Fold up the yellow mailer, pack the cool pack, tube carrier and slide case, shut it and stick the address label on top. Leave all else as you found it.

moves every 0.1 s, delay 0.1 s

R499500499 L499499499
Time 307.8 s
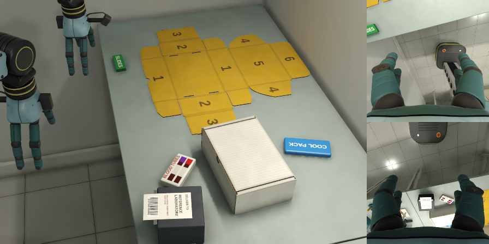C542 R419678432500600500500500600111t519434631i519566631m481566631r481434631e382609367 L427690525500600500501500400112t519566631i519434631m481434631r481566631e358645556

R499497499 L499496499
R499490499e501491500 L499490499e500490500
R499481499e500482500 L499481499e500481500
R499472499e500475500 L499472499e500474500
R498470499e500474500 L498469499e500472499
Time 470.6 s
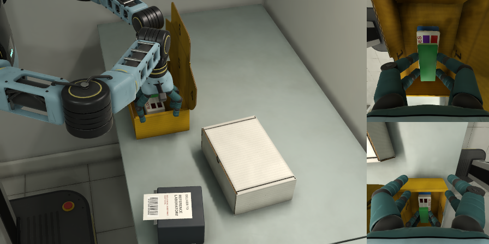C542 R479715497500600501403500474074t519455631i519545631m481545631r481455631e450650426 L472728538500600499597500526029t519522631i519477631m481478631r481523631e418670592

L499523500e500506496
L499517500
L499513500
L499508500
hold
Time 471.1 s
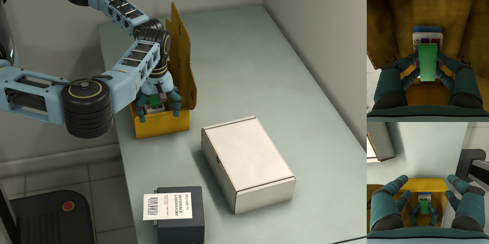C542 R479715497500600501403500474074t519455631i519545631m481545631r481455631e450650426 L472736538500600499597500526029t519522631i519477631m481478631r481523631e418673591

hold
R499490502503500501500t500507500i500494500m500494500r500506500 Lt500494499i500509498m500509498r500491498
R499479504507500502500t500513500i500488500m500488500r500512500 L499499501t500498499i500503499m500503499r500497499
R501462504514500504500m500488500 L498492501t500501500i500499500m500499500r500501500
R503450503522500507500t500512500i500488500m500488500r500512500 L498481501t500503500i500497500m500497500r500503500
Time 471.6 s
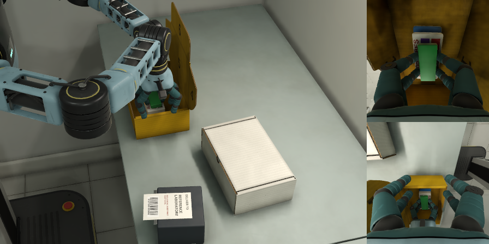C542 R479709498498600508403500474055t519465631i519537631m481537631r481463631e449649424 L472735538500600499597500526031t519523631i519476631m481477631r481524631e418673592

R508442500531501509500t500501500i500496500m500496500r500504500 L499465500t500505500i500495500m500495500r500505500
R514439497537501511500t500504500i500493499m500494499r500507499 L497454501501499500500t500511500i500489500m500489500r500511500
R523441499541501512500t500504500i500495500m500495500r500505500 L488451506502492501500t500509500i500492500m500491500r500508500
R532446503543501512500i500495500m500495500r500505500 L477455515504483502500
R540453513541501511500t500502500i500497500m500497500r500503500 L471464529506470504500
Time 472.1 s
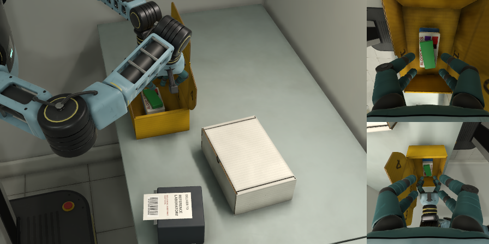C542 R486683499483580557403497474039t519472631i519528631m481528631r481472631e443651413 L469718539500600501594500534051t519533631i519467631m481467631r481533631e417666596

R543460523538501510500t500506499i500490498m500490498r500510498 L471472541509460506500e489485526
R538471531530501508500t500503499i500496499m500496499r500504499 L475479546509454508500e489480525
R530482535522501506500t500507499i500490498m500491498r500510498 L480484547509451510500e491473521
R515495534513501503500t500498501i500504501m500504501r500496501 L485487546508450511500e490475519
R502506533m500504501 L488488545507449512500e491477516
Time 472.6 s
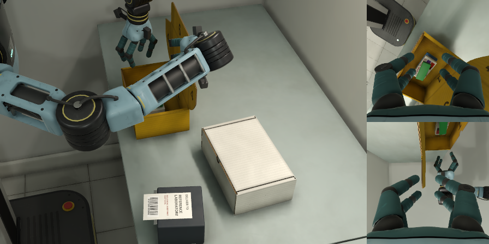C542 R501671511475548584404497473026t519478630i519520630m481521630r481480630e450656425 L459708558485598509554501584051t519534631i519466631m481466631r481533631e412657607

R494513531 L491489544505449513500e490485515
R491515530500501500500e504505512 L493489543503450513500e488493516
R491514527i500501500 L495490542501450513500e487500515
R492512523 L496491542499451513500e485503516
R494508515 L497492542497451513500e485503516
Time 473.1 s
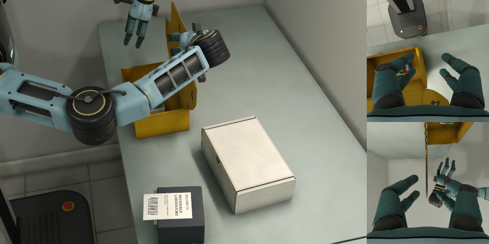C542 R499676523476547585403497474035t519474631i519526631m481525631r481474631e451658429 L456704574466594495488501599052t519534631i519466631m481466631r481533631e408654613

L499492542495451512500e482503517
L501491542494451511500e480503517
L504491542492451509500e479502517
L508491542491451508500
L515490539490450507500
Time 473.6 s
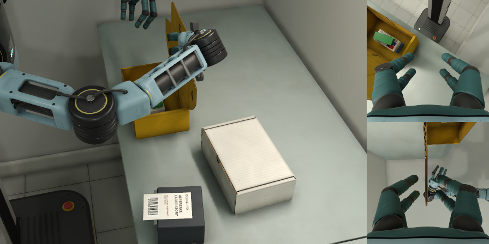C542 R498678526476547585403497474035t519474631i519526631m481525631r481474631e452659430 L457700594469584456419501558052t519534631i519466631m481466631r481533631e397655622

L525490529489451505500
L535490516489451503500
R499500499 L541492497489455501500
L541494482491461500500
L533496476493471499500
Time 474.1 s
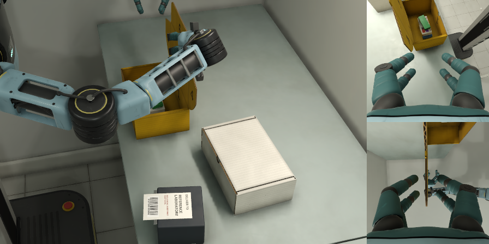C542 R498678526476547585403497475035t519474631i519526631m481525631r481474631e452659430 L471696600502575434400499497052t519534631i519466631m481466631r481533631e394657625

L523497478495481498500
L512498485497490498500
hold
L500499496500499499500
hold
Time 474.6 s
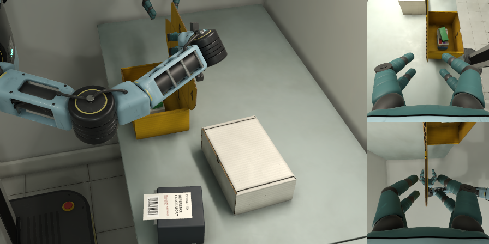C542 R498678526476547585403497474035t519474631i519526631m481525631r481474631e452659430 L479695593518571432403500474052t519534631i519466631m481466631r481534631e393659625

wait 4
R498499500 L499500498
hold
hold
L499499499
hold
hold
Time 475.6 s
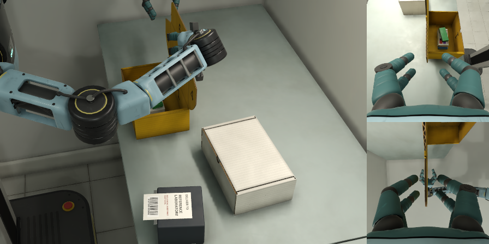C542 R498678526476547585403497474035t519474631i519526631m481525631r481474631e452659430 L479696593518571432403500474052t519534631i519466631m481466631r481534631e393659625

Rt500506500i500495500m500496500r500505500
hold
Rm500496500r500505500
Rt500506500i500495500m500496500r500505500
Rt500506500i500495500m500496500r500505500
Rt500506500m500496500r500505500
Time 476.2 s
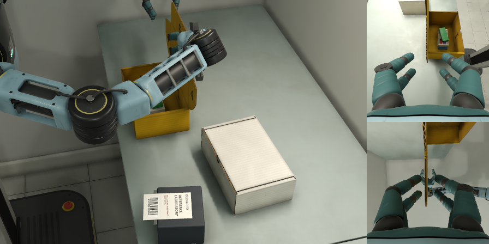C542 R498678526476547585403497474022t519482631i519520631m481521631r481480631e452659430 L479696593518571432403500474052t519534631i519466631m481466631r481534631e393659625

Rt500506500i500495500m500496500r500505500
Rt500506500i500495500m500496500r500505500
Rt500506500m500496500r500505500
Rt500506500i500495500m500496500r500505500
Rt500506499i500495500m500496500r500505500
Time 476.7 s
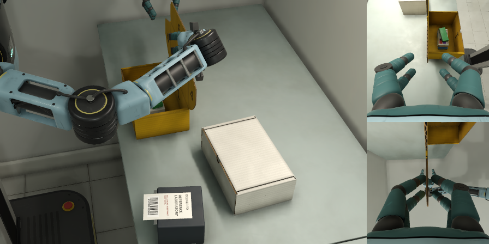C542 R498678526476547585403497474005t519492631i519513631m481515631r481488631e452659430 L479696593518571432403500474052t519534631i519466631m481466631r481534631e393659625

Rm500496500r500505500
Rt500503500i500495500m500496500r500505500
Rt500501500i500501500m500502500r500505500
Rt500502499i500497499m500498499r500502499
Rt500506497i500492497m500493498r500506497
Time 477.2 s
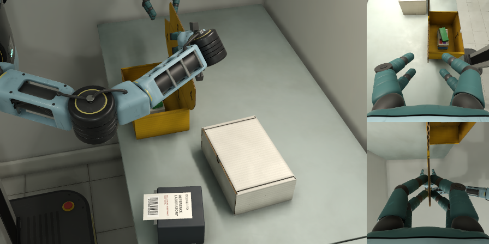C542 R498678526476547585403497474001t519494632i519511632m481512631r481494631e452659430 L479696593518571432403500474052t519534631i519466631m481466631r481534631e393659625

Rt500508495i500486494m500488495r500510494
Rt500509496m500488495
R496500498502500494500
R491501497504500484500m500490496
R485502496507500475500t500508496
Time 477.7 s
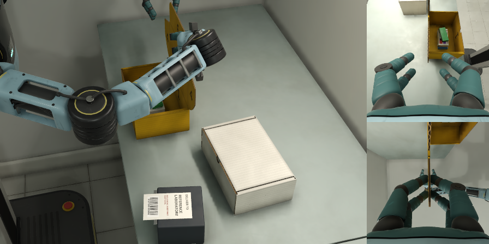C542 R497678526478547586403501474000t519495631i519509631m481510630r481495630e452659430 L480696593518571432403500474052t519534631i519466631m481466631r481534631e393659625

R482503495508501469500i500487494m500491496
R482505495509500467500
R484507496508500467500
R486510496508500467500m500494497
R487512496508500466500
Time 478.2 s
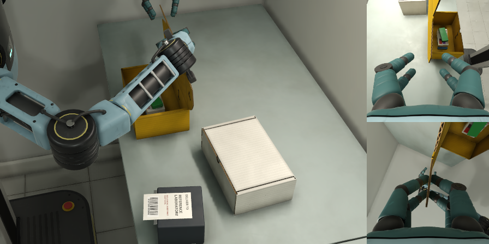C542 R491679524499541591414546478000t519496630i519510631m481507629r481492630e444662416 L479695593518571432403500474052t519534631i519466631m481466631r481534631e393659625

R488515497508500466500m500497499
R490516497508499466500
R492518498508499467500
R493519498508500467500r500514493
R494519499508500467500
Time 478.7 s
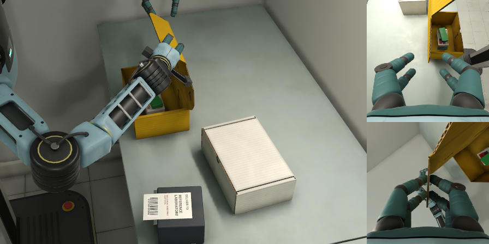C542 R486684523517523596452587488000t518494631i519508630m481508630r481493630e435671407 L479695593518571432403500474052t519534631i519466631m481466631r481534631e393659625

R495519499508500467500i500490495m500495498r500512494
R497519500508500467500
R499520500508500467500
R501520500509501468500
R503520501509501468500
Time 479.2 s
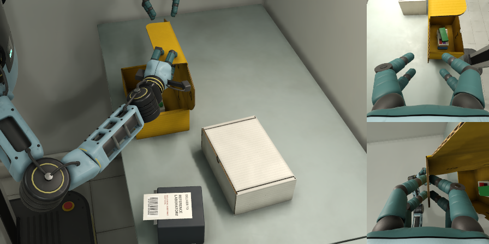C542 R485690523522501597500600499000t518493631i519507630m481509630r481494629e424692411 L479695593518571432403500474052t519534631i519466631m481466631r481534631e393659625

R505519501509501468500i500491496m500493497r500510496
R506519501508501468500
R504516501507501475500
R502512500504501485500
hold
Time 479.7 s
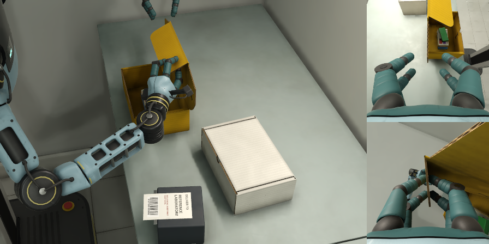C542 R487695523519480596541591510000t518492631i519507630m481509630r481495630e415709425 L479695593518571432403500474052t519534631i519466631m481466631r481534631e393659625

hold
Rt500512495i500493497
hold
R499500499498499509500t500506498i500497499m500496499r500505498 Lt500488500i500512500m500512500r500489500
R497494498495499521500t500500499i500500499m500499500r500499500 Lt500497500i500505500m500505500r500495500
R494487497491499533500t500498500i500502500m500502500r500498500 Lt500497500
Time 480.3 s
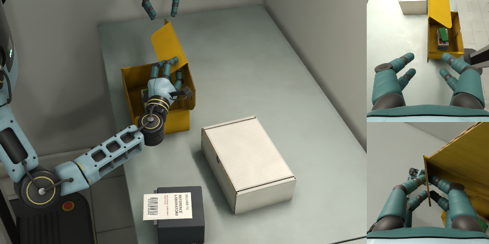C542 R487695523520482596538592510000t518491632i519507630m481510630r481494630e415707423 L479695593518571432403500474043t519529631i519470631m481470631r481530631e393659625

R492482495490499540500t500496500i500504500m500504500r500496500e531441451 Lt500496500i500505500m500505500r500495500
R492479491489499542500t500490500i500511501m500511500r500489500 Lt500496500
R495478486489499543500t500486499i500513501m500511501r500484500 Lt500496500
R498475477489500542500t500490499i500511501m500508500r500484499 Lt500499500i500501500m500501500r500499500
R500470465489500541500t500496499m500504500 Lt500496500i500506499m500506499r500494499
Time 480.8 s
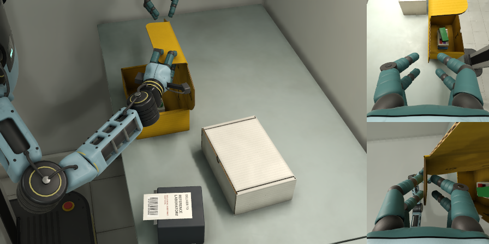C542 R485688521521509597480598495021t518479631i519517631m481519631r481481631e428679404 L479696593518571432403500474032t519525631i519476631m481476631r481524631e393659625

R506470457488502541500r500498500 Lt500497500i500501500m500502500r500498500
R514476453486503540500t500501500i500502500r500502500 Li500505499m500505499r500495499
R525485455483505540500r500504501 Lt500501500i500499500m500499500r500501500
R534495458481506539500 Lt500500501
R537506465479507538500 Li500498501r500502501
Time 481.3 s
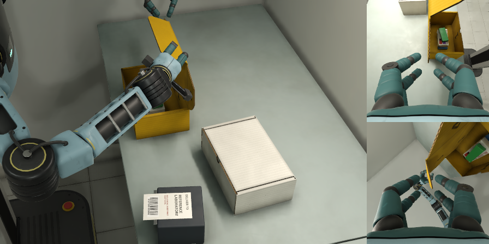C542 R489679504512536593432571482027t518478631i519522631m481522631r481477631e428663399 L479695593518571432403500474026t519522631i519480630m481480630r481520630e393659625

R535518473477506537500 Lt500499500
R528530486477505535500 L499502497
R520542499478503533500 L499506493
R511545510482502526500 L500511489
R503540517488501517500 L501515486
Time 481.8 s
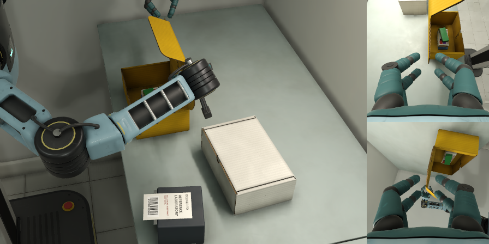C542 R503688493492565576405518474028t518478631i519522631m481522631r481478631e442661412 L480696592518571432403500474028t519522631i519478631m481478631r481522631e393659625

R498532520493501508500 L502517484
R494526521 L501517483
R493522520 L501516484
R493519518500500500500 L501514486
R495513514 L501511489
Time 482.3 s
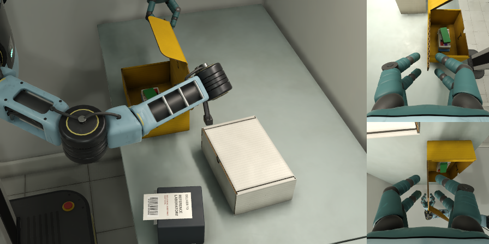C542 R503704502482571568403500475028t518478631i519522631m481522631r481478631e448666423 L481704585518571432403500474028t519522631i519478631m481478631r481522631e394663624

R497507508
hold
hold
hold
hold
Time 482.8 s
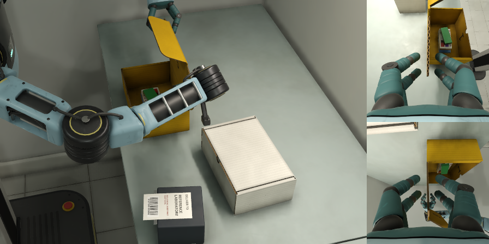C542 R502706504482571568403500475028t518478631i519522631m481522631r481478631e448666424 L481706583518571432403500474028t519522631i519478631m481478631r481522631e394664623

hold
hold
L499499500
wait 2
Rt500505500i500495500m500496500r500505500 Lt500495500i500505500m500504501r500494500
hold
Rt500505500m500496500r500505500 Lt500495500i500505500
Rt500505500i500495500m500496500r500505500 Lt500495500i500505500m500505500r500494500
Rt500505500i500495500m500496500r500505500 Lt500495500i500505500m500506500r500494500
